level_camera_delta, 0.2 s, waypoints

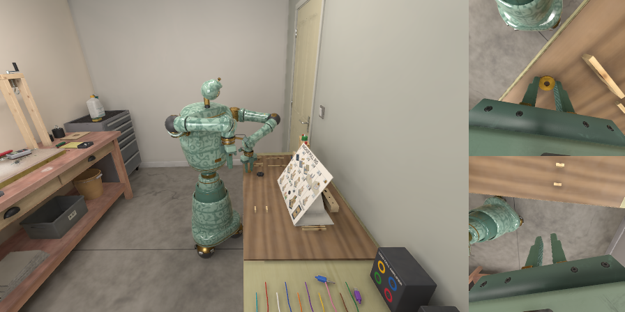R -46 490 974, 0 100 0, 28 0 -96, 17. L 71 740 1379, 0 100 0, 88 0 47, 30. Base. Camera 765, -2 41 91, 100 5 0

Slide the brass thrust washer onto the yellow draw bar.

R500500500 L500500500500500500490 B500500500
